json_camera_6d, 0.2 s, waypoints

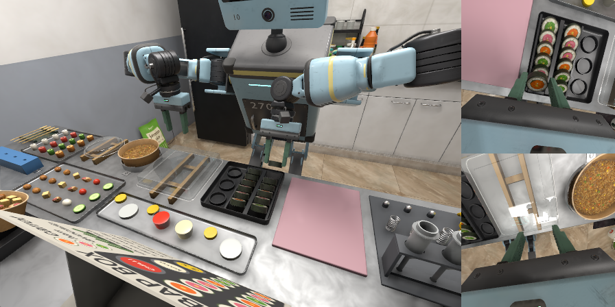R -183 -86 742, 5 84 53, -92 -18 36, 56. L 137 22 658, -11 97 20, -92 -18 36, 42. Base. Camera 1273, -5 -84 -54
{"right": {"position": [-0.183, -0.086, 0.742], "rotation": [-0.400, 0.506, -0.764, -0.915, -0.177, 0.361], "gripper": 0.056}, "left": {"position": [0.137, 0.022, 0.658], "rotation": [-0.384, 0.141, -0.912, -0.917, -0.175, 0.359], "gripper": 0.042}, "base": [0.000, 0.000, 0.000]}

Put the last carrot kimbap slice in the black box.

{"right": {"position": [-0.183, -0.086, 0.742], "rotation": [-0.399, 0.506, -0.764, -0.916, -0.177, 0.361], "gripper": 0.056}, "left": {"position": [0.132, 0.018, 0.668], "rotation": [-0.374, 0.124, -0.919, -0.920, -0.174, 0.351], "gripper": 0.041}, "base": [0.000, 0.000, 0.000]}
